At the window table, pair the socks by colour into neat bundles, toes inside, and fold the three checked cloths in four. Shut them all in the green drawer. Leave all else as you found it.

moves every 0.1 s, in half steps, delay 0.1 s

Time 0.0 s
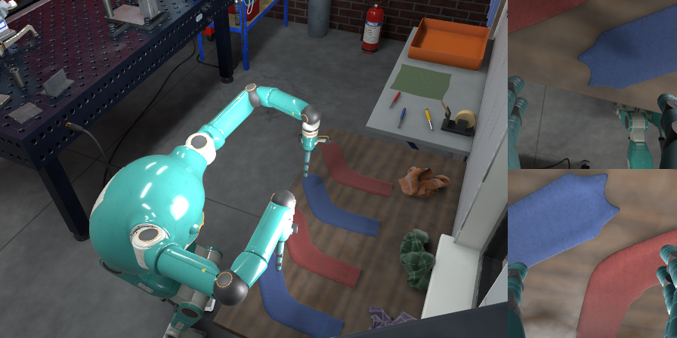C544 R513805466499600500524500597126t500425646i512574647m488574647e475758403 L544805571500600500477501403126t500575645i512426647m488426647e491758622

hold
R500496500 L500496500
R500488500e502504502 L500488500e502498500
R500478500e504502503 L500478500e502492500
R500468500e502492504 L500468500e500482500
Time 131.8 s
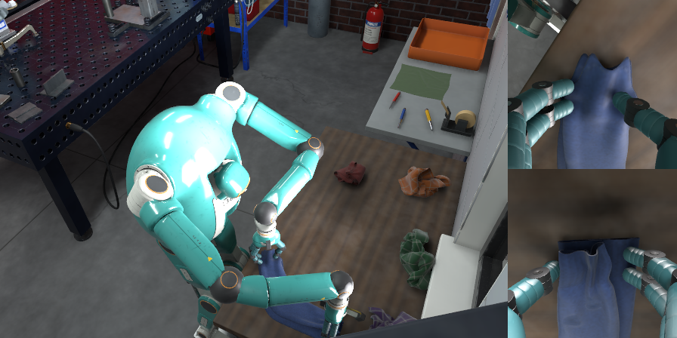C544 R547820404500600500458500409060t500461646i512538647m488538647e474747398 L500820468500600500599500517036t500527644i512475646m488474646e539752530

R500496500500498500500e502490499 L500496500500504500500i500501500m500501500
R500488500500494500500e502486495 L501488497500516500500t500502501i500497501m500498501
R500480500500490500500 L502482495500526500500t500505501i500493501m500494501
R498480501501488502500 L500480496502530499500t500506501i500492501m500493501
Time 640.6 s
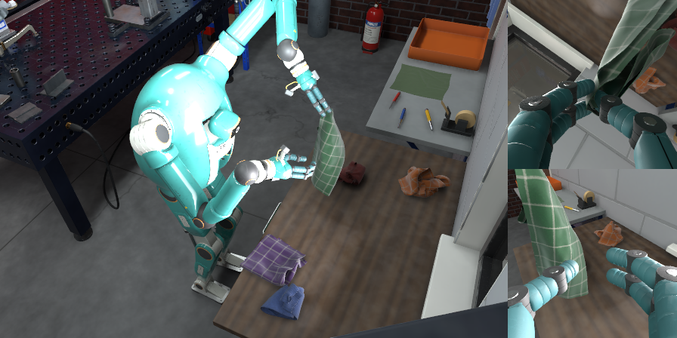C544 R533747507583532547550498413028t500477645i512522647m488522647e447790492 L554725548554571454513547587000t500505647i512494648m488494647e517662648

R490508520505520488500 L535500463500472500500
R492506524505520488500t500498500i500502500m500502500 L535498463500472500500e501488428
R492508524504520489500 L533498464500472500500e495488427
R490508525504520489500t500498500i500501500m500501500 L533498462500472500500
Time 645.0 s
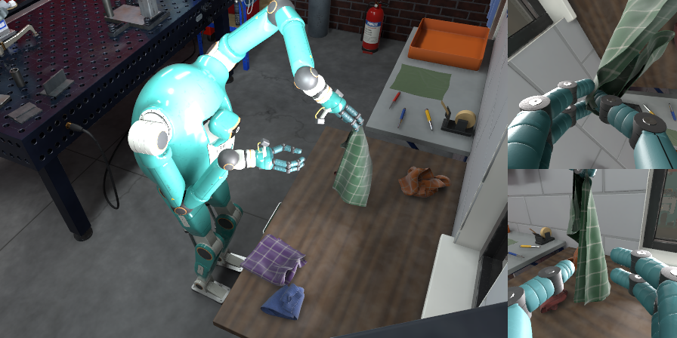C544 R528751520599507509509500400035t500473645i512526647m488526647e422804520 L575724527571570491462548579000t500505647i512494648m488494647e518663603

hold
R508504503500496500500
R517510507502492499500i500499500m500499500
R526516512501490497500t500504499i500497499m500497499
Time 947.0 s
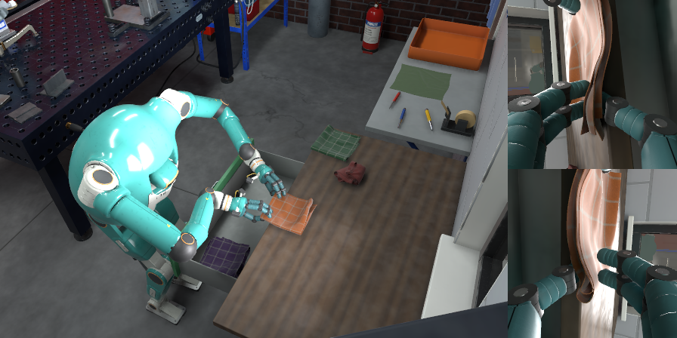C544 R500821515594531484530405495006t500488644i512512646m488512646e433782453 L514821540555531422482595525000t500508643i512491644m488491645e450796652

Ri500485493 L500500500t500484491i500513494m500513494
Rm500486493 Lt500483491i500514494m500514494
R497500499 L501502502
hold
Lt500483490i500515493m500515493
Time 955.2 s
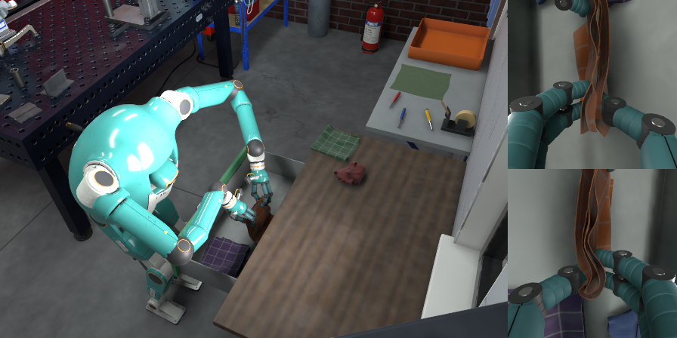C544 R481849530545589506586459470000t500493643i512508645m488508645e429791456 L495849555509582443426543551000t500506643i512492645m488492645e467773654

R478520510504500509500 L478520510504500509500
R477520508504500509500 L478518510504500509500
R477518508504500509500e496506500 L478518510503500507500
R478518510504500509500e496506502 L480518509504500509500
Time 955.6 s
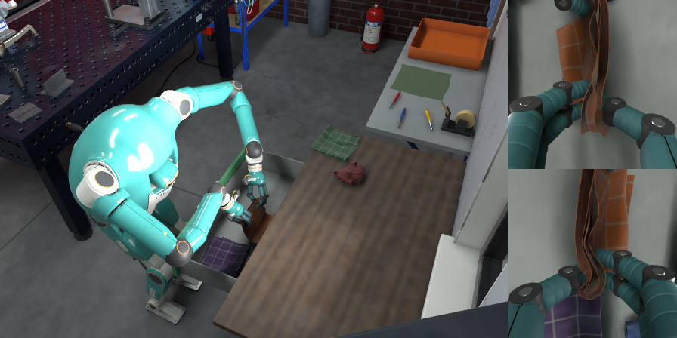C544 R476853532539592509588466469000t500493643i512508645m488508645e427794457 L490853558503584446423537552000t500506643i512492645m488492645e466774654

R480520509504500509500e495510503 L480518509504500509500
R478520510504500509500e493512503 L480518509504500509500
R478520510504500509500e493510503 L478520510504500509500
R480520509504500509500 L479520512504500509500
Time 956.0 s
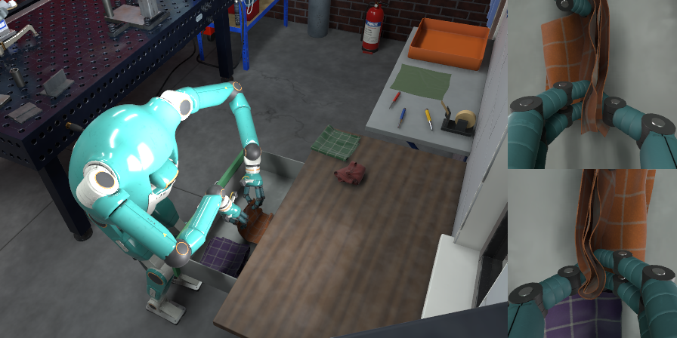C544 R471858534533594512591473468000t500493643i512508645m488508645e426796458 L485858560498585448421530553000t500506643i512492645m488492645e466775654

R480520509505500511500 L478520510505500511500
R478520510505500511500 L478518510505500511500
R478518510504500509500 L480516509504502509500
R482514509503500507500i500485493 L484514508503502507500
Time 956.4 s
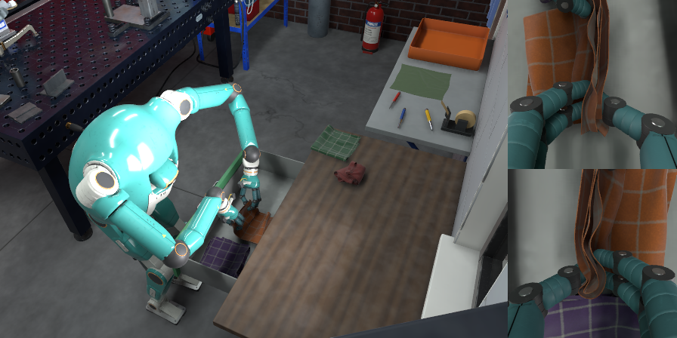C544 R467862537525596515592481467000t500493643i512508645m488508645e424798459 L480862562491587451419522554000t500506643i512492645m488492645e465777654

R488512503503500505500 L489512505503500505500
R494506501 L493506503
hold
R500500500
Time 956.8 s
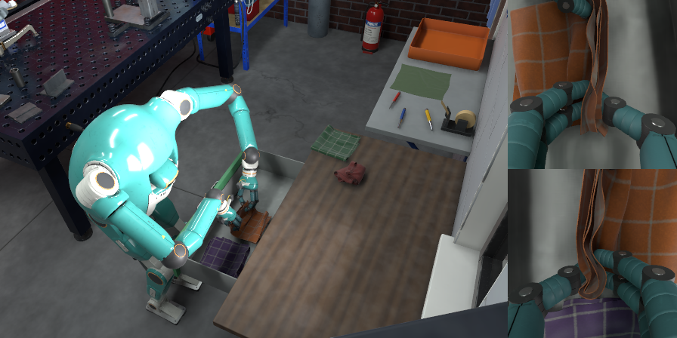C544 R464864538522596517593485466000t500493643i512508645m488508645e423800459 L477864563487587453418518554000t500506643i512492645m488492645e465778653

hold
hold
R498502501501500502500 L500502500501500502500
R498506501 L498506501
R496510502502500504500 L496510502502500504500
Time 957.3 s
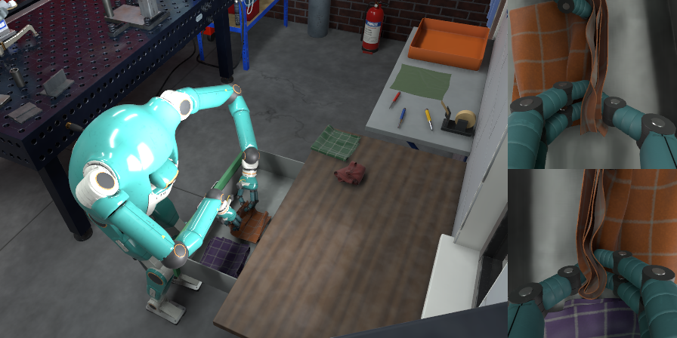C544 R463865538521596517593486466000t500493643i512508645m488508645e423800459 L477865563487587453418517554000t500506643i512492645m488492645e465778653

R495512503503500505500 L495512504503500505500
R495512503503500505500 L495512504504500505500
R495512503503500505500 L495510503504500505500
R495510503503500505500 L496508502503500505500
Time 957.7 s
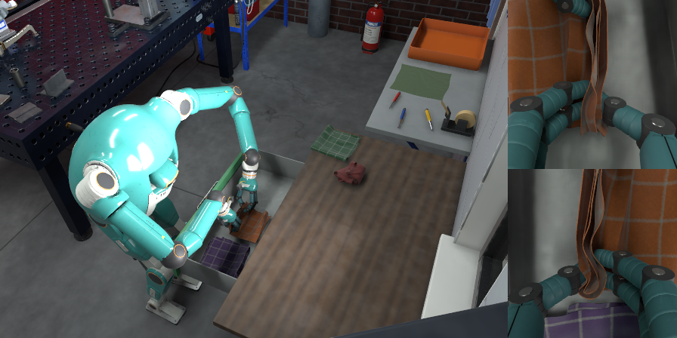C544 R462867539518597519593490466000t500493643i512508645m488508645e422801460 L476867564484588455417513555000t500506643i512492645m488492645e465779653

R496508502 L498508501
hold
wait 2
L499502503
R497500499501500502500 Li500514494
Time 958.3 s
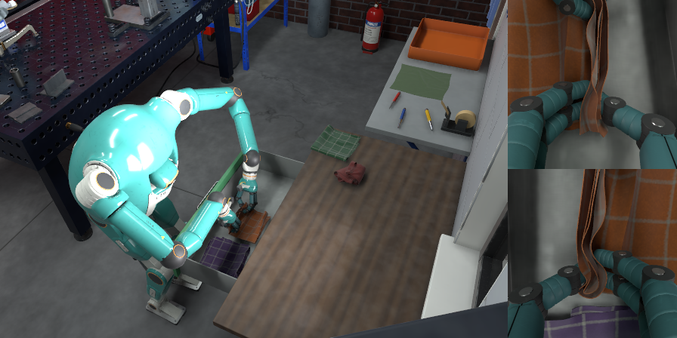C544 R462869539516597520594492466000t500493643i512508645m488508645e421802460 L475868564482588455417511555000t500506643i512493645m488492645e465780652

R496500500t500513494i500489496m500489496 L496502502501500502500t500488494i500510496m500511496
R496502502t500501499i500499499m500499499 L495504503t500500499i500501500m500501500
R496502502t500493502i500505501m500505502 Lt500508502i500494501m500495501
R496502502501500502500t500490502i500508501m500508502 L496502502501500502500t500511503i500492502m500493501
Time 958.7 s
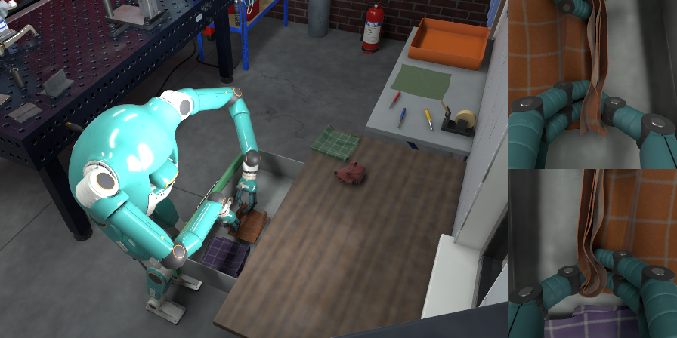C544 R461869539515597520594493466000t500492643i512508645m488508645e421802460 L475868565482588456417510555000t500507643i512492645m488492646e465780652

R495500503t500489502i500509501m500509502 L495500503t500512503i500490502m500491501
R495500503t500494501i500506501m500506501 L495500503t500507502i500494501
R493500503t500497500m500504500 L493502503501500502500t500503500i500496500
R493502503501500502500t500497500i500503500m500503500 L491502504t500502500i500497500m500497500
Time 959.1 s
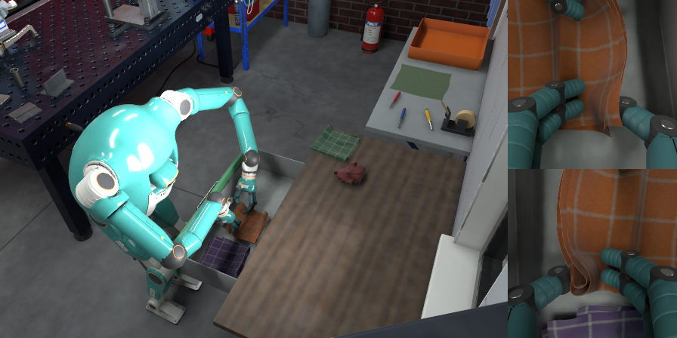C544 R460869539514597520594493466018t500482645i512517646m488516647e421802460 L474869565481588456417510555018t500519646i512484647m488484647e465780652

R491500504t500498500 L487500506501500502500
R489500505501500502500t500497500i500503500m500503500 L487500506t500503500i500497500m500497500
R487500506 L487498506501500502500
R489498505501500502500t500498500i500502500m500502500e502498499 L487496506t500502500i500498500m500498500
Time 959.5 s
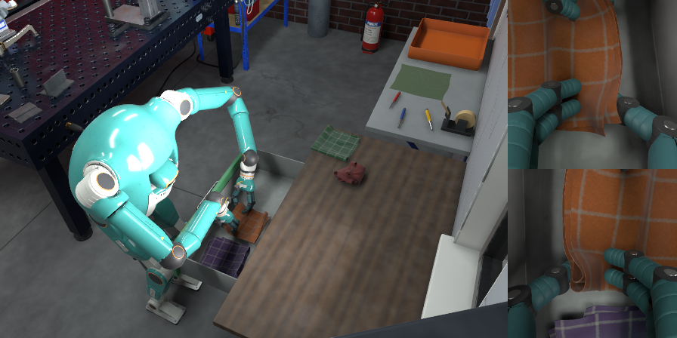C544 R458869540513597521594495466023t500479645i512519646m488519647e420803460 L471869566480588457417508555023t500521646i512481647m488481647e464780653

R493492503e505494497 L491492504
R498486501t500499500m500501500 L496486502t500501500i500498500m500499500
R500480500i500501500 L500480500i500499500
R500476500 L500478500
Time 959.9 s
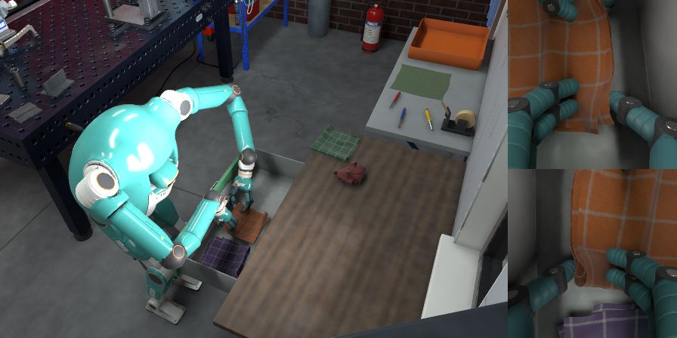C544 R456867541512597521594495466027t500477645i512521646m488521647e421802460 L469867567480588457417508555027t500522646i512479647m488479647e464778654

R504472498499500498500 L504472498499500498500
R508466498498500496500 L508466498498500496500
R510462498498500496500 L508464498
R508462498498500496500 L508464498498500496500
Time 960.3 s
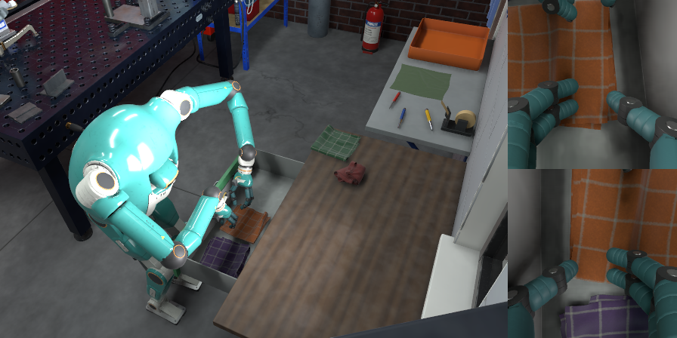C544 R457861541514597521594494466028t500477645i512522647m488522647e422800459 L470861567481588456417509555027t500523646i512478647m488478647e465774656

R508462498498500496500 L507464497
R508462498498500496500 L506464499498500496500
R507462497498500496500e516480497 L508464498
R506464499498500496500e516478497 L508466498498500496500
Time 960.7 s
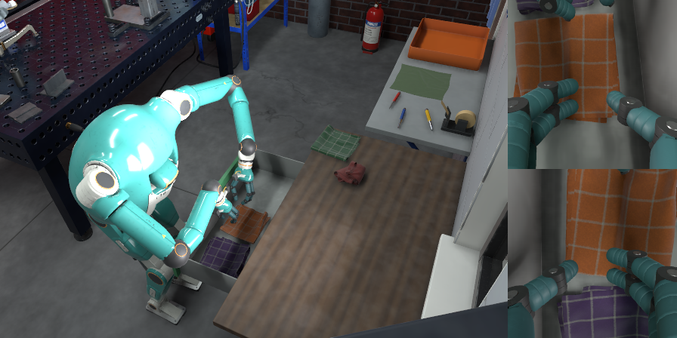C544 R459853540517597519593491466028t500477645i512522647m488522647e425797458 L472853567483588455417512555027t500523646i512478647m488478647e465768657

R506472499 L505472497
R504480500 L504480498
R502490499 L502490499
L500496500
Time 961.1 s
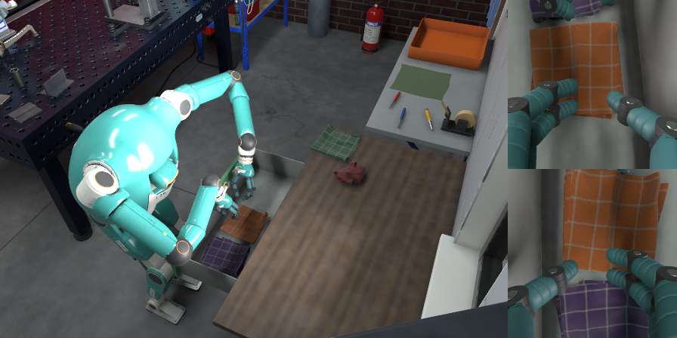C544 R460846540518597519593489466028t500477645i512522647m488522647e427794458 L473847566485588455417514554027t500523646i512478647m488478647e466763658

R500500500
hold
R500496500499500498500t500498500i500502500m500502500 L502498499499500498500t500502500i500498500m500498500
R502484495496500495500 L503486496496502495500e503484501
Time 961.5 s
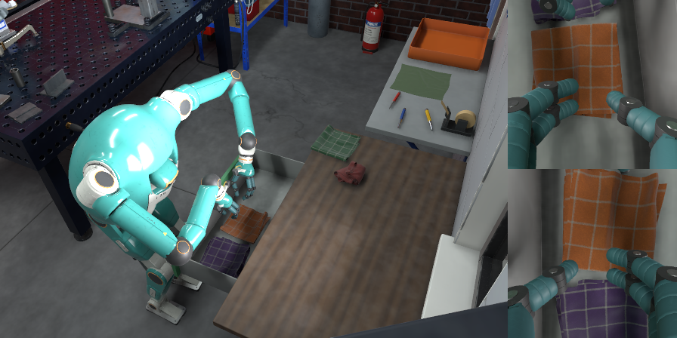C544 R460846540518597519593489466028t500477645i512522647m488522647e428794458 L473846566485588455417514554028t500523646i512478647m488478647e466763658

R504470489492502493500t500496500i500504500m500504500 L505470491494502492500t500503500i500497500m500496500
R505450482490502489500t500496500i500504500m500504500 L508450485492500488500t500504500i500496500m500496500
R509438476487504486500i500504500m500504500 L513438481490500485500
R516448468485504483500t500496500i500505500m500505500 L519446475491502480500t500505500i500495500m500495500
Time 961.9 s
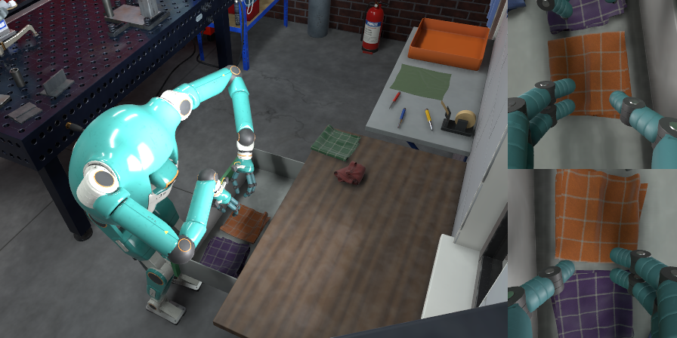C544 R462837537525596513592480466036t500473645i512526647m488526647e430791457 L475838564491586451419522554035t500527646i512475647m488474647e466758659

R522464463484504481500t500496500 L527462469492504475500t500503500i500497500m500497500
R527476459483504479500t500495500i500505500m500505500 L534476464493506472500t500505500i500495500m500495500
R530480455483506479500i500503500e508472483 L535482461493506472500t500503500
R531486454483506479500t500495500i500504500m500505500e505474482 L535484461493504472500t500505500i500495500m500495500
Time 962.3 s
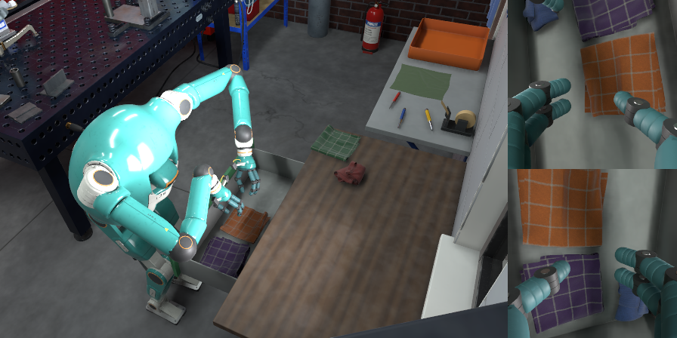C544 R467830528540592501586463466046t500468646i512531647m488531647e432785455 L482830556505584446427540555044t500531646i512470647m488470647e467756658

R531486454483504477500i500504500e503478483 L536484463493504470500t500503500m500497500
R531486454483504479500t500495500i500505500m500505500e501482484 L536486463493506470500t500505500i500495500m500495500
R532484456485506478500e501482484 L537486462494506469500t500503500m500497500
R532486456485506478500t500495500i500505500m500505500 L537484460494504469500t500505500i500494500m500494500
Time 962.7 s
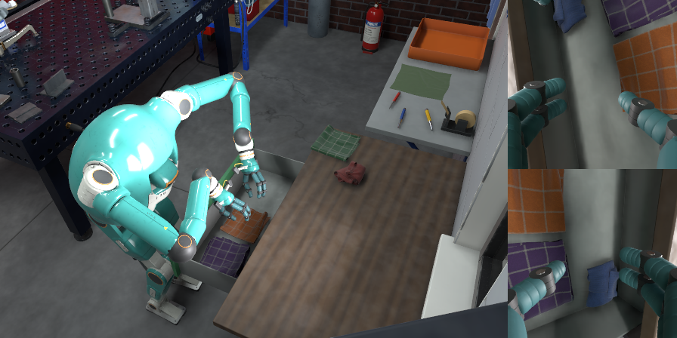C544 R475826518554583488578445469055t500463645i512535647m488535647e433780451 L491827548521578441440558556053t500536646i512465647m488466647e469764655

R531486454483504477500 L535486461493504472500i500497500m500496500
R531486454483504477500t500495500i500505500m500505500 L536486463493506472500t500506500i500495500m500494500
R530486457485506478500 L536486463493506472500t500504500m500497500
R525488464488504484500t500497500i500504500m500504500 L530488470495504476500t500504500i500496500m500496500
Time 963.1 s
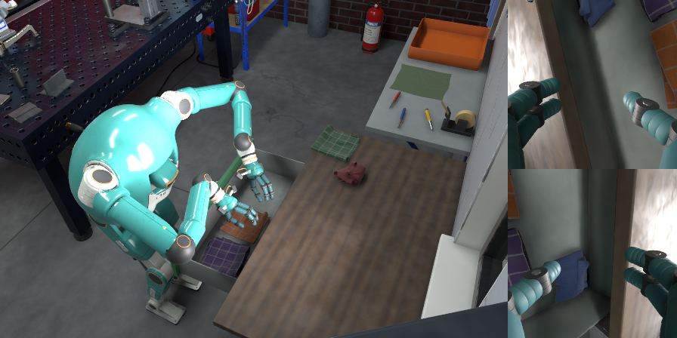C544 R482823508566571477566430473064t500459645i512540647m488540647e433777448 L499823540534570437457571555064t500541646i512461647m488460647e471773651

R518492474490502489500t500498500 L521492479496502482500
R509496487495502494500e503490496 L510496489
R503498496
Li500499500
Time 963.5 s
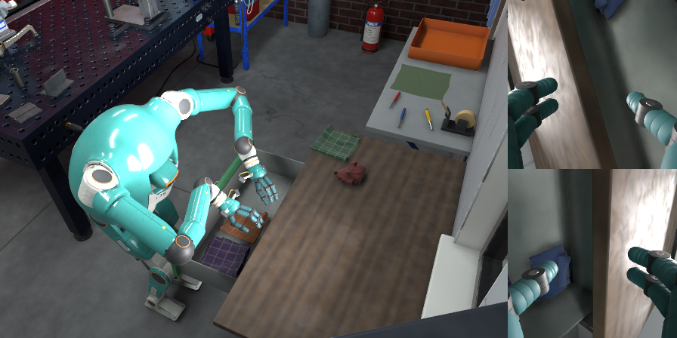C544 R486821503571564472560424476069t500456645i512543647m488543647e433775446 L503822536540564435465576554069t500544646i512458647m488458647e471778647

hold
hold
B497504500
B493512500
B489520499
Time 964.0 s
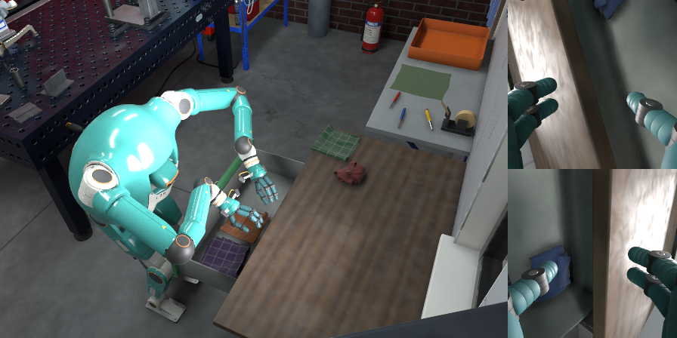C544 R485822504571565472560424476070t500456645i512543647m488543647e433774447 L503822537540565435465576554069t500544646i512457647m488457647e471778648

B486527499
B484530499
B483530499
B485527499
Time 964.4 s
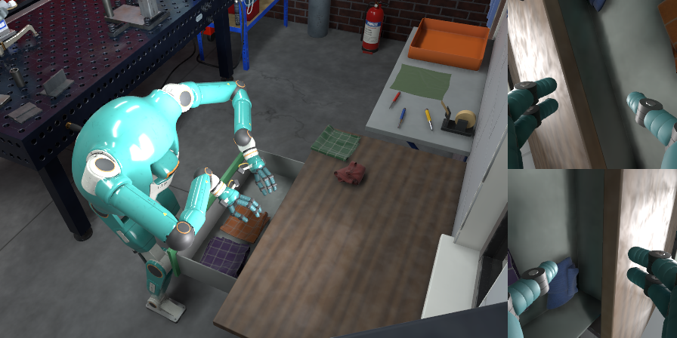C544 R484821517571565472560424476070t500456645i512543647m488543647e432774459 L502822550540564435465577554069t500544646i512457647m488457647e470778660

B488523499
B492516500
B496507500
B499502500
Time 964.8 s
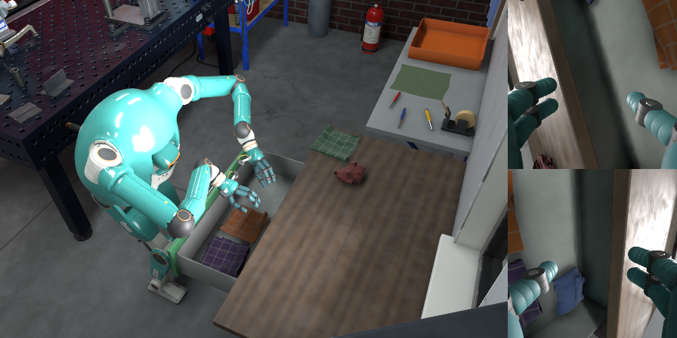C544 R484821528571564471560424476070t500456645i512543647m488543647e431774470 L501822560540564435465577554069t500544646i512457647m488457647e470778671

B501502500
B501506500
B501510500
B501514500
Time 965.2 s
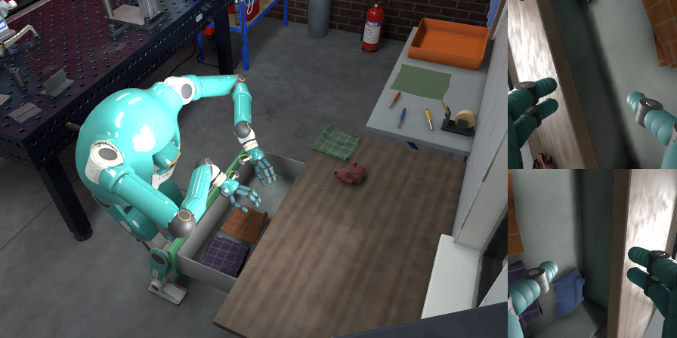C544 R485821528571565471560424476070t500456645i512543647m488543647e431774472 L502822561540564435465576554069t500544646i512457647m488457647e470778673

B501517500
B501519500
B501522500
B501524501
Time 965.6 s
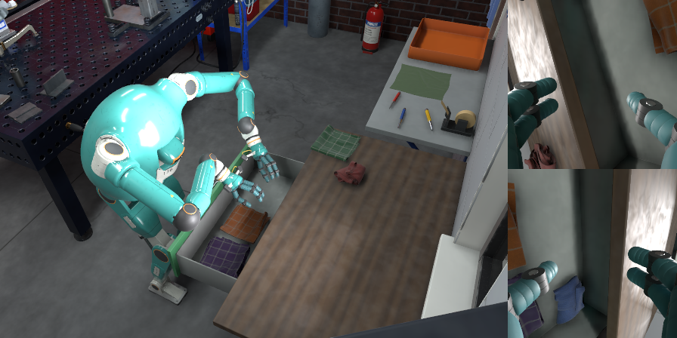C544 R488821535571565471560424476070t500456645i512543647m488543647e435774478 L506822568540564435465576554069t500544646i512457647m488457647e474778679

B502527501
B502529500
B502531500
B502533500
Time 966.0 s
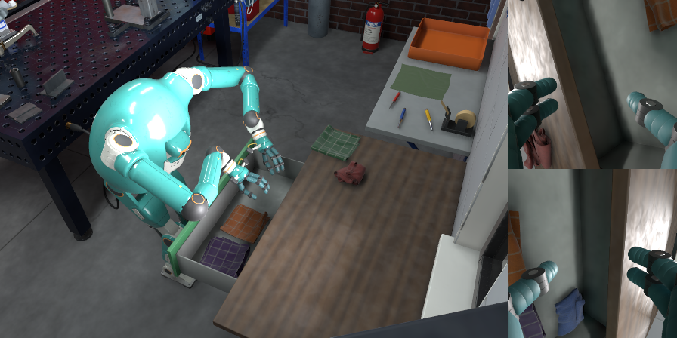C544 R494821546571565472560424476070t500456645i512543647m488543647e440774488 L512822579540564435465576554069t500544646i512457647m488457647e479778689

B502534500
B503535500
B503537500
B503538501
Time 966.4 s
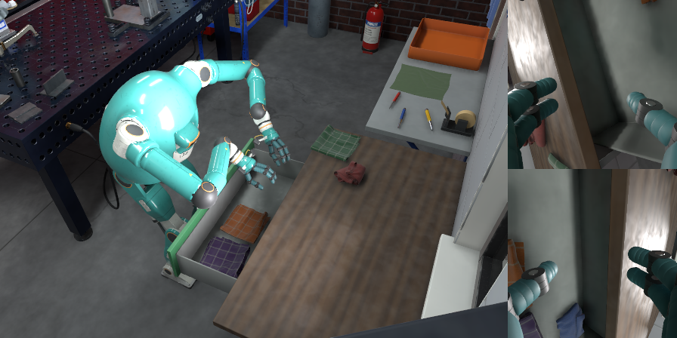C544 R501821559571565472560424476070t500456645i512543647m488543647e447774501 L519822592540564435465577554069t500544646i512457647m488457647e486778702

B502539501
B502539500
B503539500
B503539500
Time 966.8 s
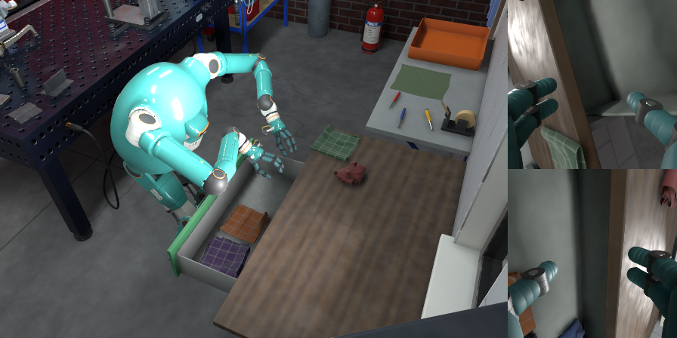C544 R509821575571565472560424476070t500456645i512543647m488543647e456774516 L527822607540564435465577554069t500544646i512457647m488457647e494778717

B503539500
B503538500
B502538501
B502537501
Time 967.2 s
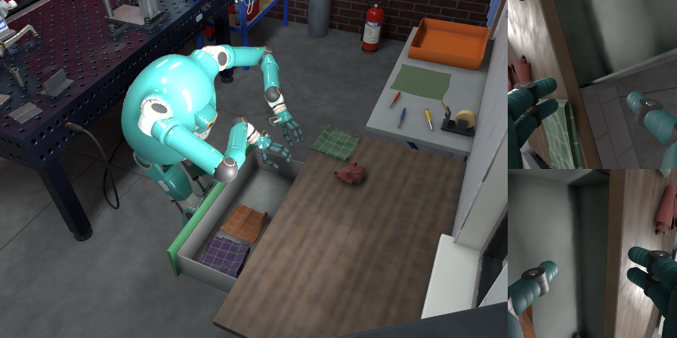C544 R518821590571565472560424476070t500456645i512543647m488543647e464774531 L535822622540564435465577554069t500544646i512457647m488457647e502778732

B502535500
B503533500
B503532500
B502530500
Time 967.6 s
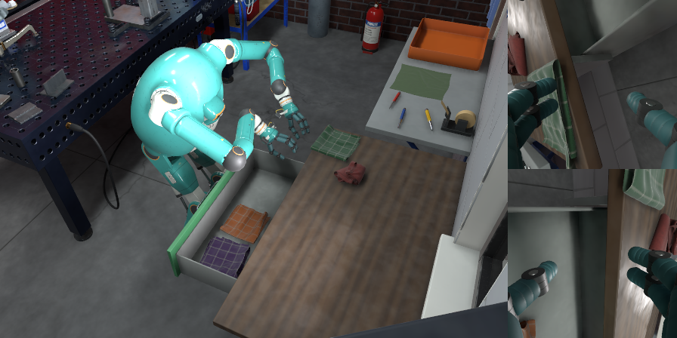C544 R525821603571565472560424476070t500456645i512543647m488543647e472774545 L543822636540564435465577554069t500544646i512457647m488457647e510778746

B502528500
B502525501
B501523501
B501520500
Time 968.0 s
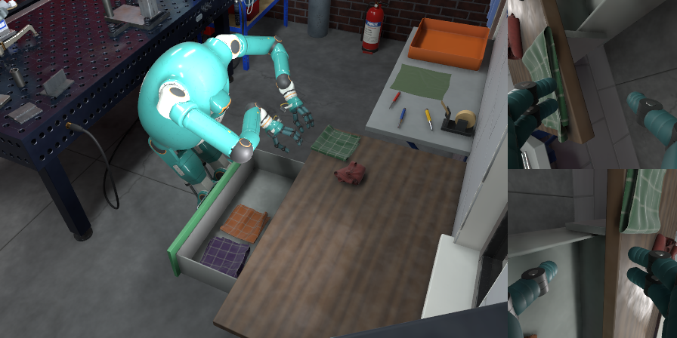C544 R531821614571565472560424476070t500456645i512543647m488543647e478774556 L548822647541564435465577554069t500544646i512457647m488457647e516778757

B501517500
B501514500
B501512500
B501509500
